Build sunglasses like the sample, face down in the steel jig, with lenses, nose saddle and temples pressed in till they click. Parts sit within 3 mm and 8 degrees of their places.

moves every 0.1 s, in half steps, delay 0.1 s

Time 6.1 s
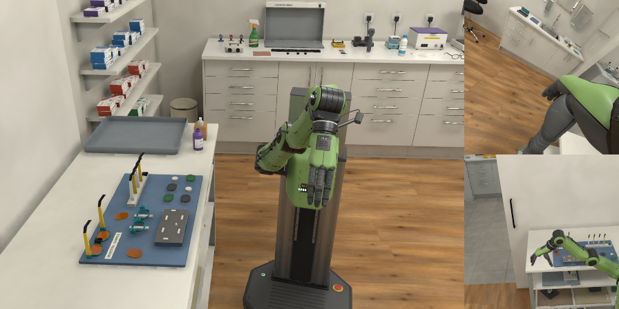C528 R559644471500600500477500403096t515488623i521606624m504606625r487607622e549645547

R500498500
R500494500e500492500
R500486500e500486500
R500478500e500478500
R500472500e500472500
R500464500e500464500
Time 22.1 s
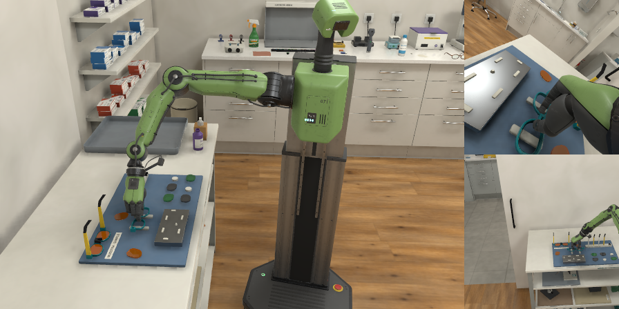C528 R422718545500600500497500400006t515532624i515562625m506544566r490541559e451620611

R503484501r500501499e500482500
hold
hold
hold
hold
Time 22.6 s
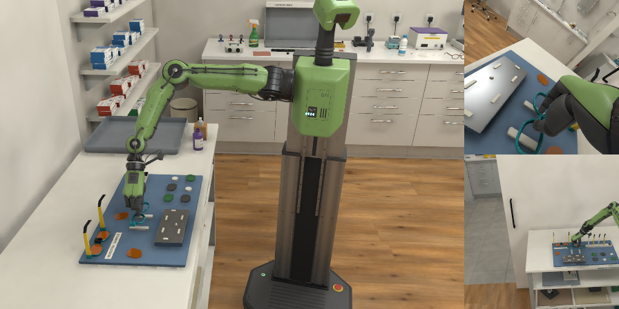C528 R423714545500600500497500400006t515532624i515562625m506544565r490542558e451615611

R515498493499500498500
R530498483501500496500
R549496475500500494500
R562496471499498492500
R572492469499498490500
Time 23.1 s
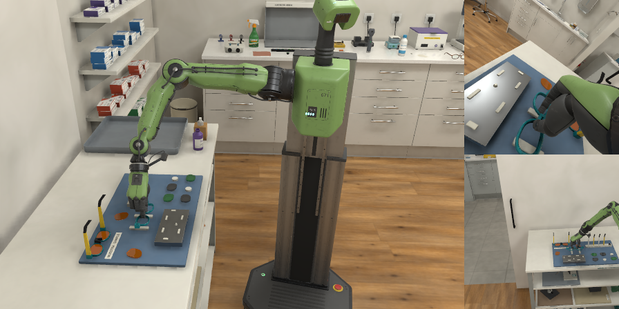C528 R429714542503600500497500400006t515532624i515562625m506544565r490542558e452614609

R576490470498500488500
R573492477498500488500
R563498487499500490500
R542508500500502494500
R527512510501502496500
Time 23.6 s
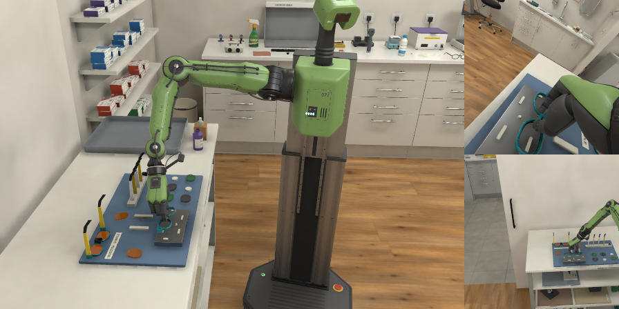C528 R448712535512599499498499400005t515532624i515562625m506544565r490542558e452611607

R513510508
hold
R500500500502500499500
hold
hold
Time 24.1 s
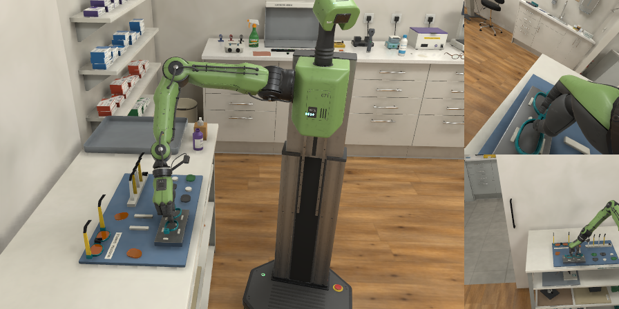C528 R451714537514599500497500400005t515532624i515562625m506544565r490542558e452612607

hold
R500500500501502502500
hold
hold
hold
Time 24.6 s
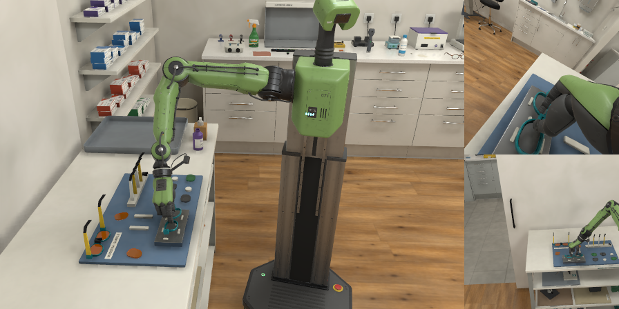C528 R451715536514599500496501400005t515532624i515562625m506544565r490542558e452612607

R500502500
R500510500e499510498
R502518499e499518498
R502518499e499516498
hold
R500500500
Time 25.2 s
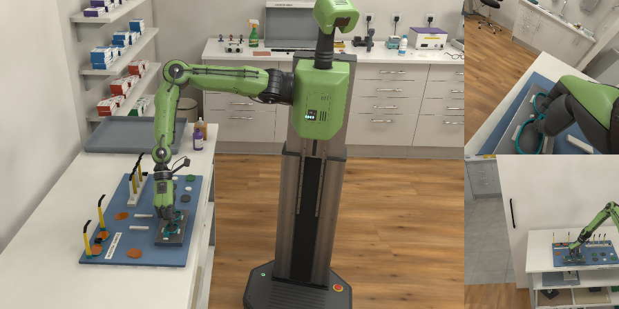C528 R451718537514599500496501400005t515532624i515562625m506544565r490542558e452614607

hold
hold
hold
R497500499503500501500
R496502499503500503500
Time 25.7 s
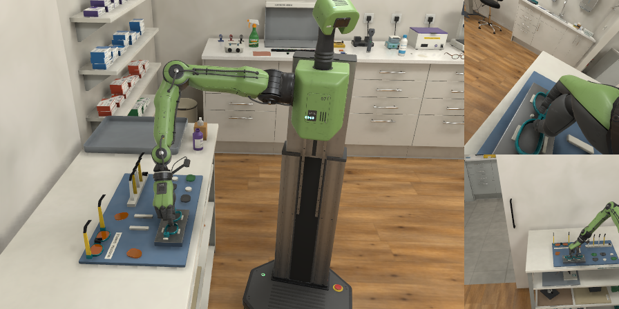C528 R451718537514599500496501400005t515532624i515562625m506544565r490542558e452615607

R496502499
R497500499501500502500
R500500500499500504500
R503502501496498508500
R503504501494498508500
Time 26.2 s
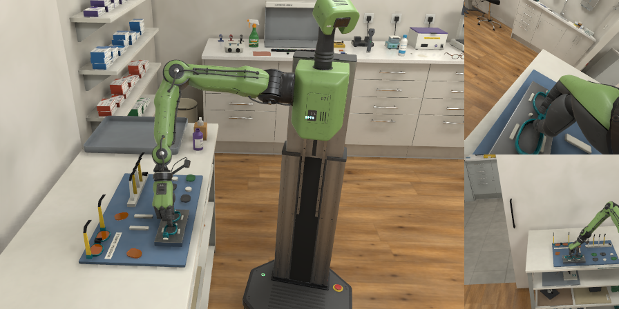C528 R451718536510599501496502400005t515532624i515562625m506544565r490542558e452614605

R503504501496500508500
R502502499497500505500
R502500499
hold
hold
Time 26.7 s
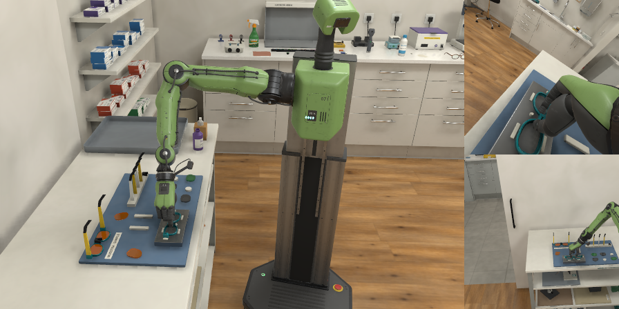C528 R451719536506600499497499400005t515532624i515562625m506544565r490542558e452615607

Rt500505499i501495499
Rt500502500i500498500
Rt500499500i500501500
Rt500497500i500502500
Rt500496500i500503500
Rt500495500i500504500
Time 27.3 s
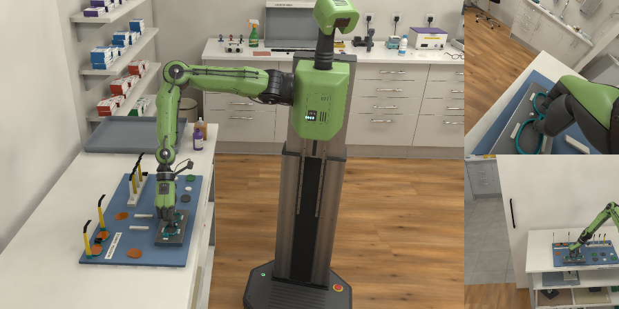C528 R451719536506600499497499400007t515531624i515563625m506544565r490542558e452615607

Rt500493500i500506500m500499504r500499504
Rt500493500i499506500m500499505r500499505
Rt500494500m500500504r500498506
Ri500501500m500500503r500499505
Rm500500502
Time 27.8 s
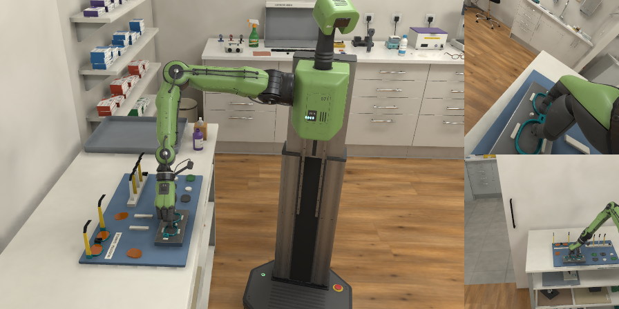C528 R451719536506600499497499400017t515524624i515570625m506543569r490541562e452615607

Rt500502500i500498500m500500505
Rt500508499i500493499m500500502r500500499
Rm500500498r500500497
Rt500507499i501494499
R500498500499500498500t500496501i500504501m500500502r500500502
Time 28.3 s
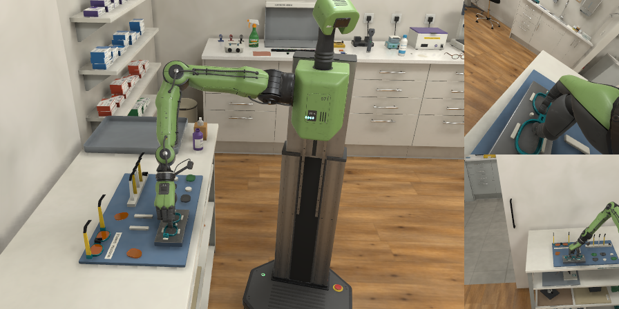C528 R451719536506600499497499400011t515528623i515565625m506543572r490540564e452615608

R498492501497498492500m500499503
R496486501495496485500m500500502
R494478502497496478500m500501502
R494472500498498475500t500502500i500498500
R488474489501504485500t500502500i500498500
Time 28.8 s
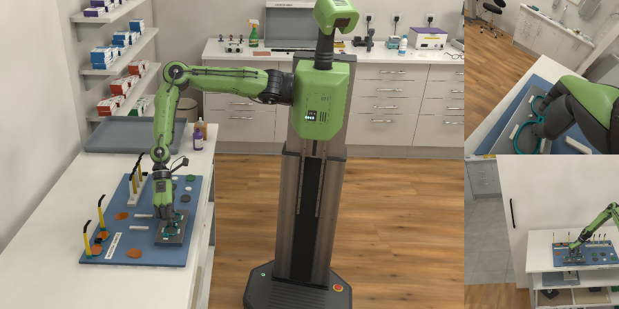C528 R451716537516599496499497400016t515525624i515569626m507543573r490540566e452616610

R479476475505510496500
R470470462508516504500
R461464452506524506500
R454460444507528508500
R448460440507530508500
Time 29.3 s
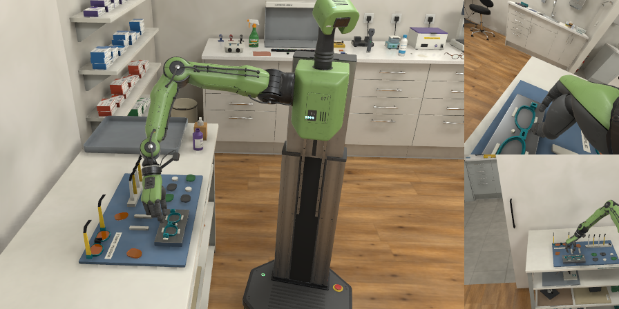C528 R444708529520598498487500401014t515527624i516567626m507544574r490540566e453610603

R450460435505532509500
R452464434501532508500
R458468438499528509500
R465474446498524507500
R473480458497518505500
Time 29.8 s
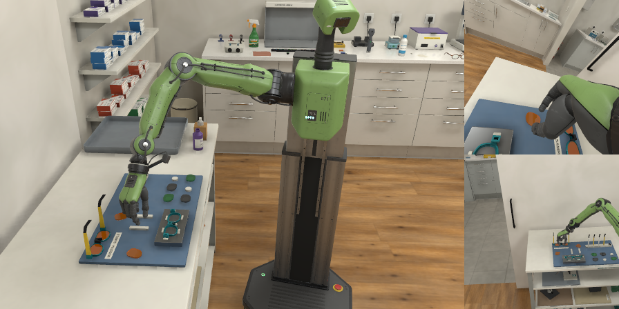C528 R430698512512599497460502408014t515527624i516567626m507544574r490540566e459601584

R481486468497512505500
R490494484497506503500
hold
hold
R500500500500500500500
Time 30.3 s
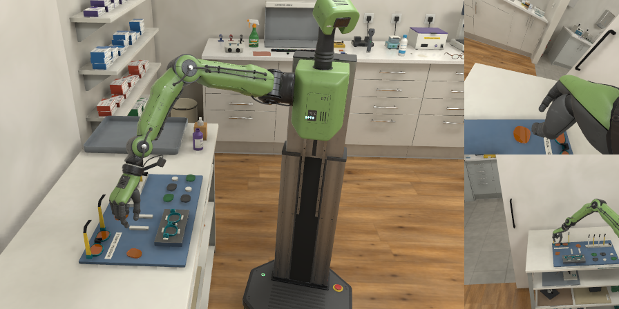C528 R426695505509599494451499413014t515527624i516567626m507544574r490540566e462601578

hold
hold
hold
R501508502e499508503
R501522502e499524503
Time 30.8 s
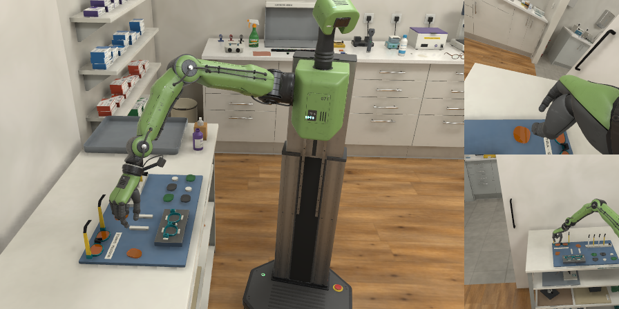C528 R426695505509599494450499413014t515527624i516567626m507544574r490540566e462601577

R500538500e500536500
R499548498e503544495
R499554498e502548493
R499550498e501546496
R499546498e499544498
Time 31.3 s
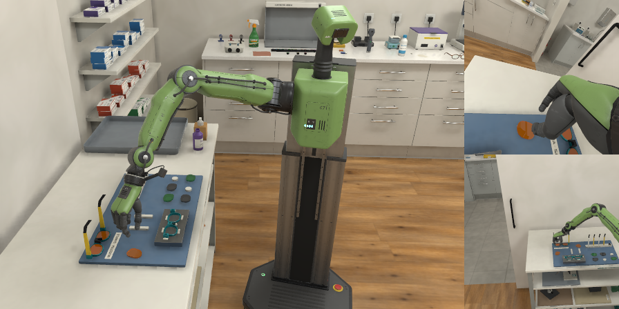C528 R426705506508599494450499413014t515527624i516567626m507544574r490540566e462611577

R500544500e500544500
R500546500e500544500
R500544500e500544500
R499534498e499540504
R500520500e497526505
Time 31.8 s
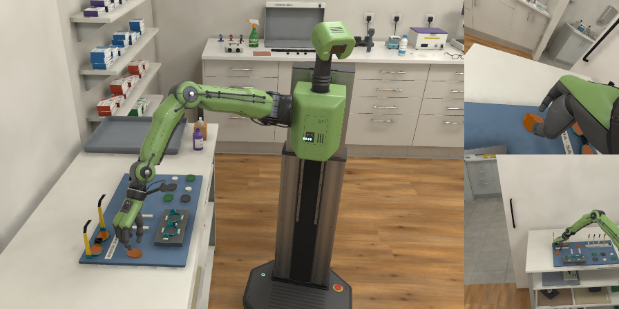C528 R426718506508599494450499413014t515527624i516567626m507544574r490540566e462623577

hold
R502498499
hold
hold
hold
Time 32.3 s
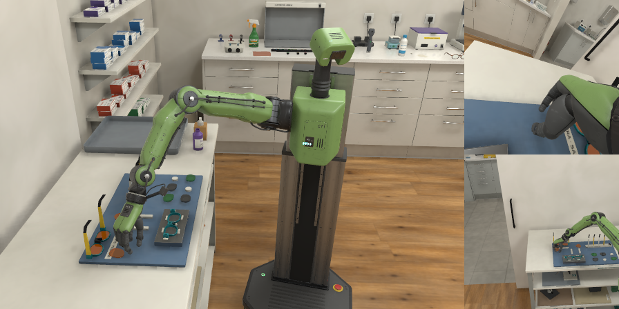C528 R426720505509599494451499413014t515527624i516567626m507544574r490540566e462626577

R492486501499498498500
R481472500499498496500
R471456501499498496500
R466446501498496494500
R463444502499496496500
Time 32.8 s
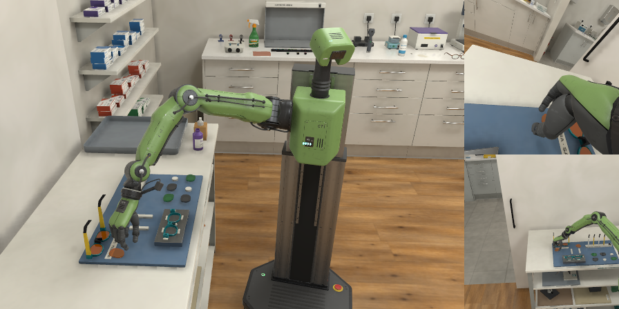C528 R422715505511599493452499412014t515527624i516567626m507544574r490540566e462626579

R463448502
R469460502
R477474501
R489488499
hold
